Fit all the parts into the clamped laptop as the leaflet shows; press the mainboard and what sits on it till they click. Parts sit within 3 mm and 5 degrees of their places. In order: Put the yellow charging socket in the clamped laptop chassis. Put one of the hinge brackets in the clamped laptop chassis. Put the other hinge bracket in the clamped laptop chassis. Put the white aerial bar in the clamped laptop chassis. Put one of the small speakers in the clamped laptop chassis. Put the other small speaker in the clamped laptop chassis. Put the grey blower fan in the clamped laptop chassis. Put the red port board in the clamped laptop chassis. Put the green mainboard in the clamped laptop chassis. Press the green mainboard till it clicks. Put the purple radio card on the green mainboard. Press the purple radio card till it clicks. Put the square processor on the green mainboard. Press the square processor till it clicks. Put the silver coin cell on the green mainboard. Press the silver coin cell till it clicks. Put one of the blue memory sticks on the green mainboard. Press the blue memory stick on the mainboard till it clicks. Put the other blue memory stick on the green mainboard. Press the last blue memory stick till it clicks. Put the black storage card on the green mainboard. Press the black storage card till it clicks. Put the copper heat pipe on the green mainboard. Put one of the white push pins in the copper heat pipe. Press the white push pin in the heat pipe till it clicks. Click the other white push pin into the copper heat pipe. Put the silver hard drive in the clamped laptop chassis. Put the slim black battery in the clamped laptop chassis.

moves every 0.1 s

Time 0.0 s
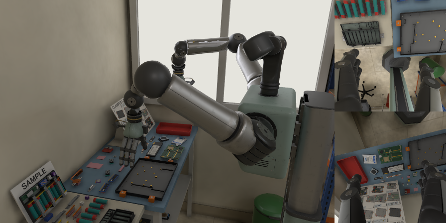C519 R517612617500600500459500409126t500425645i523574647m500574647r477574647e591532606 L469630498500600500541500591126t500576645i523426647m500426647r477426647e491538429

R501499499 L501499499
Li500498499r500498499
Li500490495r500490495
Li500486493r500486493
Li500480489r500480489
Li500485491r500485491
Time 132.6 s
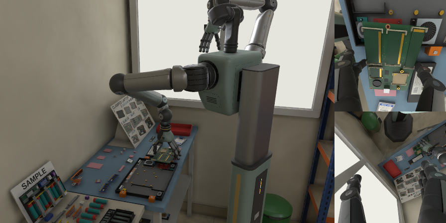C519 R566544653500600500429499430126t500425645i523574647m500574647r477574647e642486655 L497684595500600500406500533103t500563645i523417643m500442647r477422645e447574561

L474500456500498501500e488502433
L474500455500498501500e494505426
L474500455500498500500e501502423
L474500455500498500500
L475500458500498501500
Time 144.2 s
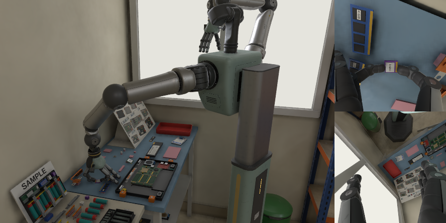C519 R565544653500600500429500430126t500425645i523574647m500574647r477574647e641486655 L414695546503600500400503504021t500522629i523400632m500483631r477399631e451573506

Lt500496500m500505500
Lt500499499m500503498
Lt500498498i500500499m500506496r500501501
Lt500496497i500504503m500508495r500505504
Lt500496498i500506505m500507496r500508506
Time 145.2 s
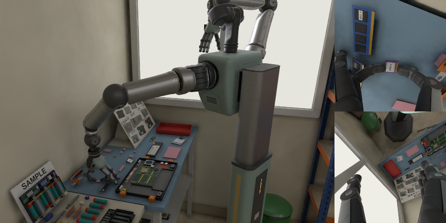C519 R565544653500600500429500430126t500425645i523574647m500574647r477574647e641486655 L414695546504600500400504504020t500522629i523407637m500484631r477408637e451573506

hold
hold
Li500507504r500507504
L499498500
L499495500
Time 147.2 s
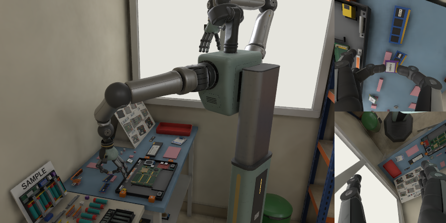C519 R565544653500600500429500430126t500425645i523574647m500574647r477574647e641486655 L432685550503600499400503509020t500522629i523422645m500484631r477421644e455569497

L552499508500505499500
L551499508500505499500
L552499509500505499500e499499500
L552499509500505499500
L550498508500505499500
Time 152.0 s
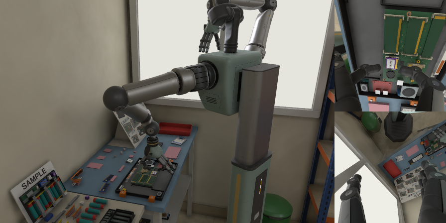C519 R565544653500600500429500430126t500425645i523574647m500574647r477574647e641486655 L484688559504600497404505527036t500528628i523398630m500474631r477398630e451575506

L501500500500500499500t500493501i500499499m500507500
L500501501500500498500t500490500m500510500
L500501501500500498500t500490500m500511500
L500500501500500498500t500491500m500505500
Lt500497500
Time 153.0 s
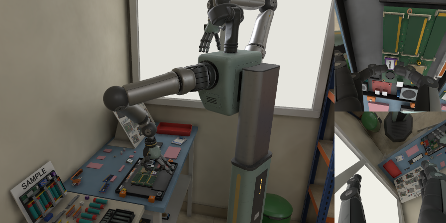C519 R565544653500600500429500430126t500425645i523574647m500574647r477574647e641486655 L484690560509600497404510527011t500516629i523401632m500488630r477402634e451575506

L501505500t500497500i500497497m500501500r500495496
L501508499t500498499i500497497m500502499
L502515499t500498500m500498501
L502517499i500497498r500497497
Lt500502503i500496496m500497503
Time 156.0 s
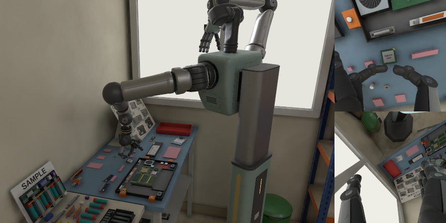C519 R565544653500600500429500430126t500425645i523574647m500574647r477574647e641486655 L445687595500600500445500416009t500515628i523398629m500487631r477397629e445577531

hold
hold
L501499499
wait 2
L501506500e500501503
L501512500501500500500e500503505
L501512499
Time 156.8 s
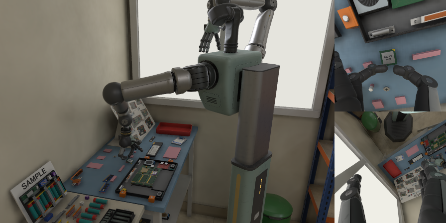C519 R565544653500600500429500430126t500425645i523574647m500574647r477574647e641486655 L445690594500600500445500416009t500515628i523398629m500487631r477397629e445578532

L501507500
L501503500
L500501499
L498500499
L497500499
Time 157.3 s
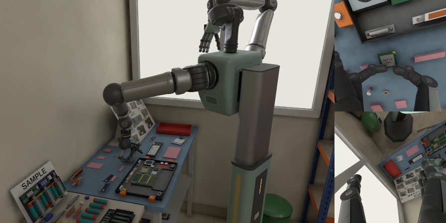C519 R566544653500600500429500430126t500425645i523574647m500574647r477574647e641486655 L444692594500600501445501416009t500515628i523398629m500487630r477397629e445578532

L496501500
L495501500
L495501499t500500501
L496500499
L497500499
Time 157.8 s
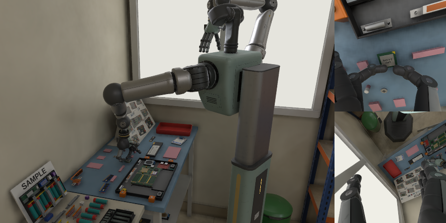C519 R566544653500600500429499430126t500425645i523574647m500574647r477574647e641486655 L442692594500600501445501416009t500514629i523398629m500487630r477397629e445578532

L498500499t500501501
L499498499
L500495499
L501489500
L501484500
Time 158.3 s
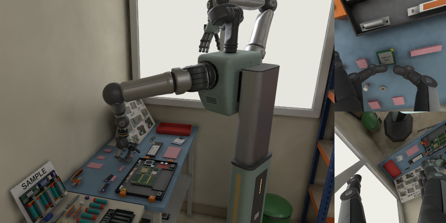C519 R565544653500600500429500430126t500425645i523574647m500574647r477574647e641486655 L441690594500600501445501416010t500515629i523398629m500487631r477397629e445577532

L501488500
hold
hold
hold
L505499499500507500500t500503500m500497500
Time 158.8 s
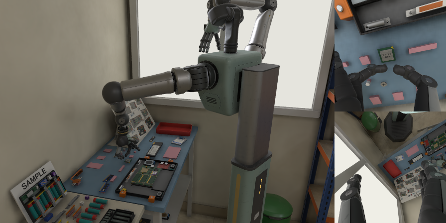C519 R565544653500600500429500430126t500425645i523574647m500574647r477574647e641486655 L441687594500600501444501417010t500515629i523398629m500487631r477397629e445576531

L508498499499515499500t500507500m500493500
L507498499499524498500t500510500m500490500
L505499499500530498500t500511500m500489500
L504500499500533497500t500512500m500489500e499494506
L504500499500535497500m500492500e499495507
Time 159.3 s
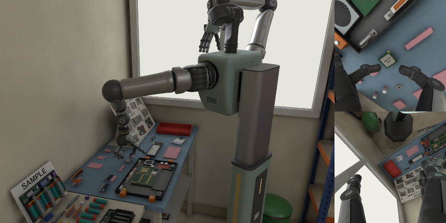C519 R565544653500600500429500430126t500425645i523574647m500574647r477574647e641486655 L444687594504600499411503454037t500528629i523398629m500473631r477397629e445575532

L503500500501534497500t500506500e499495507
L504500500501534497500
L504500500502534497500
L503501499502533497500
L503503499501527497500
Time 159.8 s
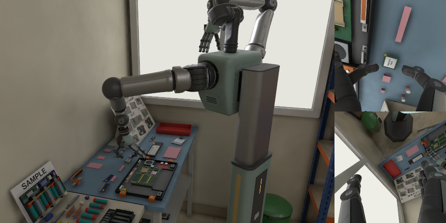C519 R565544653500600500429500430126t500425645i523574647m500574647r477574647e641486656 L445688594508600498401508510045t500532629i523398629m500470631r477397629e444573535

L503504499501519498500
L503503499501510499500
hold
hold
L501499500500500500500
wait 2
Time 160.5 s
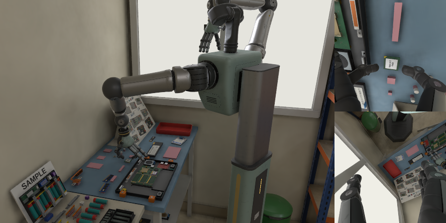C519 R565544653500600500429500430126t500425645i523574647m500574647r477574647e641486656 L446689594510599498405510528045t500533629i523398629m500470631r477397629e444573536

L501503500
L501508500
L501508500
L501505500
L501502500
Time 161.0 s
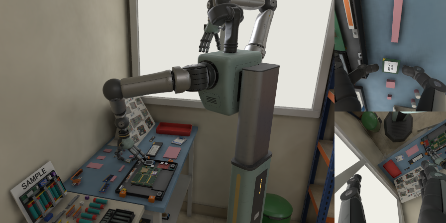C519 R565544653500600500429500430126t500425645i523574647m500574647r477574647e641486656 L446693594510599498405510528045t500533629i523398629m500470631r477397629e445575537

hold
hold
Lt500498500m500504500
L501500500t500497500m500505500
Lm500505500
Lt500495500m500505500
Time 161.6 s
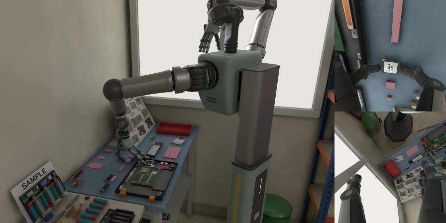C519 R565544653500600500429500430126t500425645i523574647m500574647r477574647e641486656 L446693594510599498405510528038t500530629i523398629m500475631r477397629e445575538

Lt500494500m500505500
Lm500505500
Lt500496500m500505500
Lt500502499m500501499
Lt500500499i500501501m500504498r500502501
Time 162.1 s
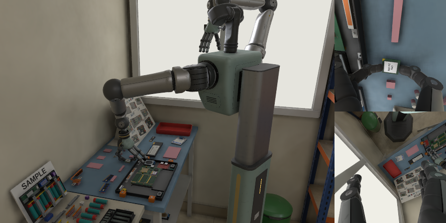C519 R565544653500600500429500430126t500425645i523574647m500574647r477574647e641486656 L446693594510599498405510528030t500527629i523398629m500479631r477398629e445575538

Lt500498498i500504504m500507496r500506505
Lt500496498i500506505m500507497r500506505
Lt500495498i500507505m500508497r500506505
Li500506505r500506505
Li500507505r500507505
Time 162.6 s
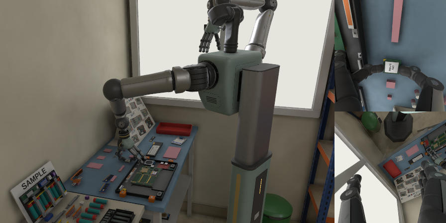C519 R565544653500600500429500430126t500425645i523574647m500574647r477574647e641486656 L446693594510599498405510528028t500526628i523405635m500480630r477405635e445575538

Lt500497500i500507504m500507498r500507505
Lt500498500i500504503m500505498r500507504
Li500504502r500505503
hold
L500499499i500500499r500503502
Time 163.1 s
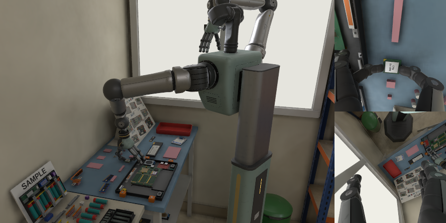C519 R565544653500600500429499430126t500425645i523574647m500574647r477574647e641486656 L446693594510599498405510528027t500526628i523412640m500480630r477411639e445575538

L500498499i500502501
L501495500
L501491500
L501488500
L501485499e499491499
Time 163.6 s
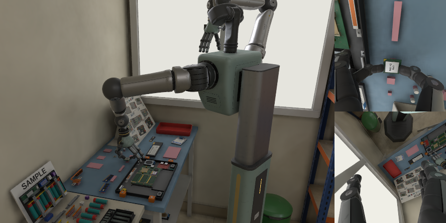C519 R565544653500600500429500430126t500425645i523574647m500574647r477574647e641486655 L446689594510599498405510528027t500526629i523413640m500480630r477414641e444574536

L501487500
L501493500
hold
hold
hold
L507498494
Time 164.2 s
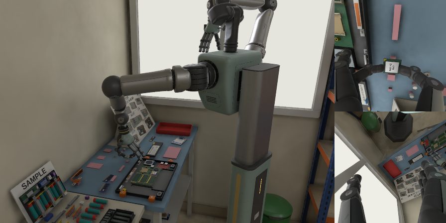C519 R565544653500600500429500430126t500425645i523574647m500574647r477574647e642486656 L445686594510599498405510528027t500526629i523413640m500480630r477414641e444571536

L513497487
L519498480
L524499475500500501500
L529500470500500502500
L531500468
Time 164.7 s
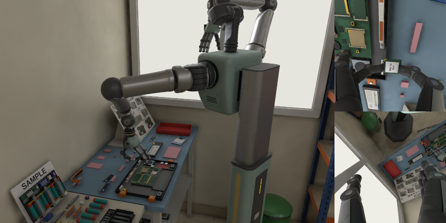C519 R565544653500600500429500430126t500425645i523574647m500574647r477574647e642486656 L456686583508600498404508528027t500526629i523413640m500480630r477414641e445571525

L530500469501499501500e505499474
L527501473501499501500
L524501477
L520502481500500501500
L513506487
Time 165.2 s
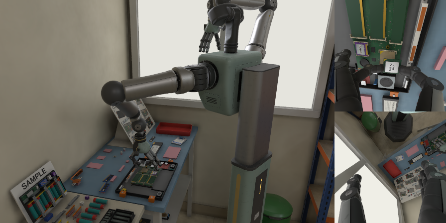C519 R565544653500600500429500430126t500425645i523574647m500574647r477574647e641486655 L470687569506600499404506527027t500526629i523413640m500481630r477414641e448572513

L507509493
L503506497
hold
hold
hold
L501501500500499501500
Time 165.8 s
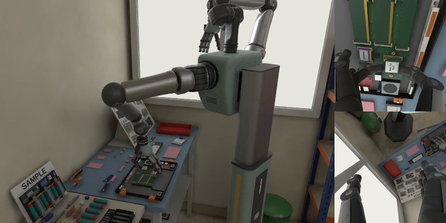C519 R565544653500600500429500430126t500425645i523574647m500574647r477574647e641486655 L471690568506600499404506527027t500526629i523413640m500481630r477414641e449573512

L500503500
L500503500500500501500
L501502500
L502501500
hold
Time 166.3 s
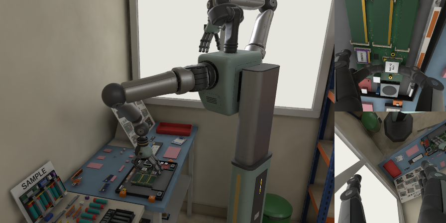C519 R565544653500600500429500430126t500425645i523574647m500574647r477574647e641486655 L471692568505600499404505527027t500526629i523413640m500480630r477414641e449574513

hold
Lm500504498
Lt500499500m500501500
Lt500501500m500499500
hold
Lt500502500m500498500
Lt500502500
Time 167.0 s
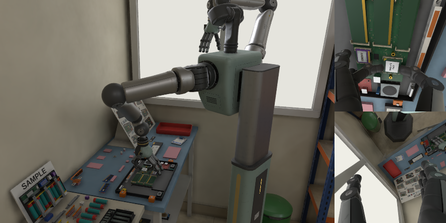C519 R565544653500600500429500430126t500425645i523574647m500574647r477574647e641486655 L471692568505600499404505527029t500526629i523413640m500479630r477414641e449574513

Lt500504500m500496500
Lt500508500i500495497m500492500r500495497
Lt500509501i500490493m500492500r500490493
Lt500504500i500488492m500494500r500488491
Lt500501500i500490493r500490492
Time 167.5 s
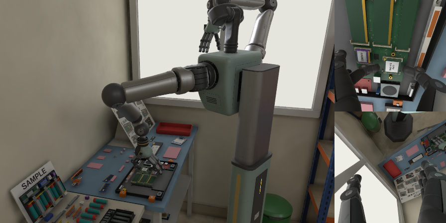C519 R565544653500600500429500430126t500425645i523574647m500574647r477574647e641486655 L471692568505600499404505527045t500534629i523404635m500471631r477405635e449574513

L501497500t500498500i500494495r500493494
L501495500
L501492500i500497497r500497498
L501490500
L500492500
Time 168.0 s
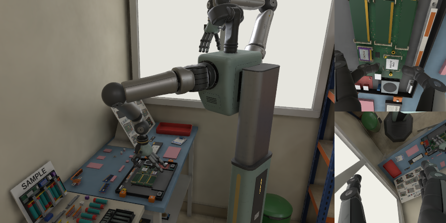C519 R565544653500600500429500430126t500425645i523574647m500574647r477574647e641486655 L471689568505600499404505527044t500532629i523400632m500470631r477397629e449573512

hold
hold
hold
L501500499500500501500t500495500i500497498m500504500
Lt500491500m500507500
L501500499501500501500t500488500m500510500
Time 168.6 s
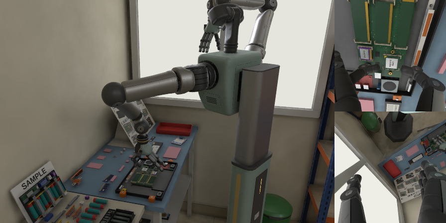C519 R565544653500600500429500430126t500425645i523574647m500574647r477574647e641486655 L471688568504600499404504527038t500529629i523398630m500473631r477397629e449572512

L501500500501500502500t500489500m500511500
L501501500t500491500m500511500
Lt500493500m500505500
L500500500501500502500t500500499m500501499
Lt500503498i500502502m500504498r500501501
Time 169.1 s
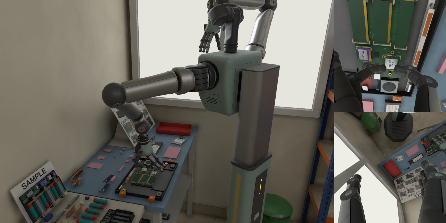C519 R565544653500600500429500430126t500425645i523574647m500574647r477574647e641486655 L471689568501600500404501527014t500517630i523397629m500484631r477397629e449573511

L501500499t500502499i500499500m500502500r500501500
L501501500500500501500t500497500m500502501
L501503500t500498500i500501500m500501500
L501505500t500496499i500503502m500505498r500499499
L501505499t500498500i500499499m500501500r500496496
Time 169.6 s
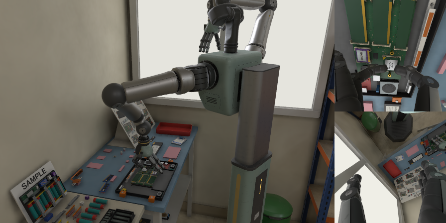C519 R565544653500600500429500430126t500425645i523574647m500574647r477574647e641486655 L471690568500600500404500527011t500517629i523401632m500488630r477402633e449574512

L501506499t500499500i500497497m500502500r500496496
L501511500t500499500i500495496m500498501r500497498
L502517500t500499501
L502517500t500500502r500496496
Lt500502503m500499503
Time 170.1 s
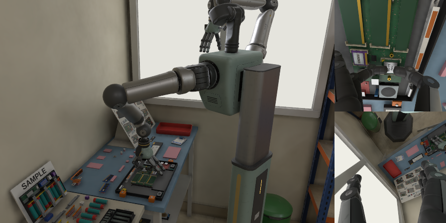C519 R566544652499600500429499430126t500425645i523574647m500574647r477574647e641486656 L470693568499600501404499527010t500515625i523399631m500487626r477400631e449575512

L502515499t500500503i500501500m500502503r500501501
Lt500498503i500504504m500504502r500506505
L502512499i500505504r500506505
L502502499t500500504i500501501m500501504r500503502
L501492500t500505505i500496497m500495505r500497497
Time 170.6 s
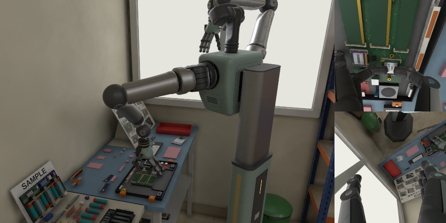C519 R566545653500600500429499430126t500425645i523574647m500574647r477574647e641486656 L471693568499600501404499527009t500516625i523404635m500489626r477404635e449575512

L498486503500502500500t500508504i500494495m500489504r500494495
L493483508500505500500t500508502r500494495
L484487516500511500500i500497497
L475494524500517501500
L467498531500522501500
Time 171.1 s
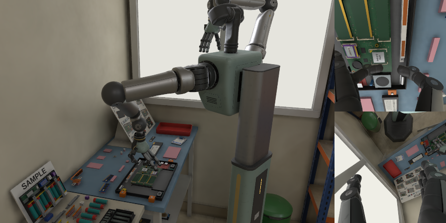C519 R566544653500600500429500430126t500425645i523574647m500574647r477574647e641486655 L463687574499600501409499541027t500523628i523400631m500478630r477398629e448572515

L463500536500525500500i500497497e492496533
L461500537500526500500e493496536
L461499536500526500500e494495537
Re499500500 L463499535500525500500
L463499535500525501500
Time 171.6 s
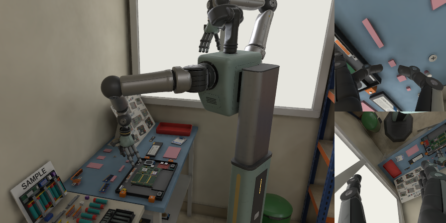C519 R565544653500600500429500430126t500425645i523574647m500574647r477574647e641486655 L442687593500600500438500579029t500524628i523400632m500478630r477398629e444570534

L466499533500523501500
L469500530500521501500
L473502524501518500500
L479505519501515500500
L488509511500510501500
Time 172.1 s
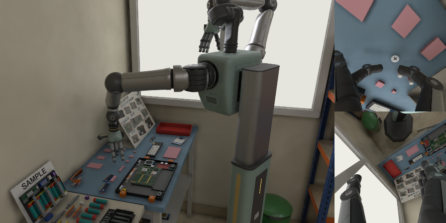C519 R565544653500600500429499430126t500425645i523574647m500574647r477574647e641486655 L425688608500600501471499596029t500524628i523400632m500478630r477398629e445571551

L496511504500505501500
L500507501
hold
hold
hold
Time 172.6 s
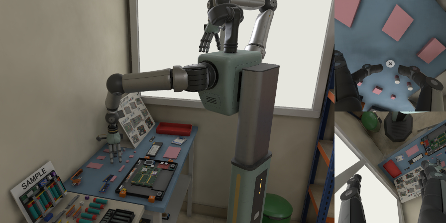C519 R565544653500600500429500430126t500425645i523574647m500574647r477574647e642486655 L424691609500600501475499597029t500524628i523400632m500478630r477398629e445573554

L501504499
L501508499
L501508499
L501504499
L501502499
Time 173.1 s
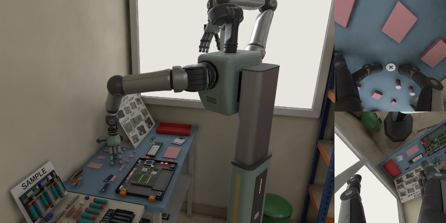C519 R565544653500600500429499430126t500425645i523574647m500574647r477574647e641486655 L424694609500600501475499597029t500524628i523400632m500478630r477398629e446575555

Li500495495
Li500495495
Li500495495
L501499500t500498500i500498498m500501500
Lt500495500m500504500
hold
Lm500504501
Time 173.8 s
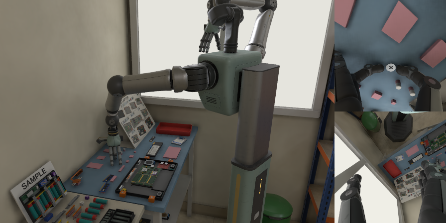C519 R565544653500600500429500430126t500425645i523574647m500574647r477574647e641486655 L424695609500600501475499597021t500521628i523399631m500481630r477398629e446575555

Lt500497501m500504501
Lm500505500
Lt500497500m500505500
Lt500496500m500505500
Lt500499500m500502500
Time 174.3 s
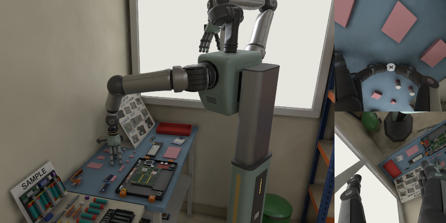C519 R565544653500600500429499430126t500425645i523574647m500574647r477574647e641486655 L424694609500600501475499597014t500518630i523400631m500486631r477398629e446575555

L501500499t500499499i500499499m500503498r500501501
L501500499t500498498i500501501m500505497r500505504
L501498499i500503502r500506505
L501495500t500497498i500504503m500506498r500506505
L501491500i500504503r500506505
